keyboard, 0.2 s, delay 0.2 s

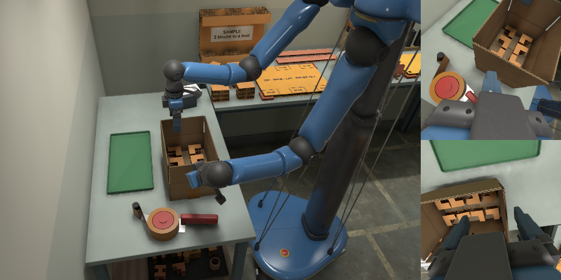R -113 844 1066, -2 100 0, -21 0 98, 94. L -38 869 795, -38 71 60, 85 0 53, 0. Base. Camera 1048, 2 66 75, 100 -3 0

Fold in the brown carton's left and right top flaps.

R> d4 f1 s19 L> a6 f3 w26
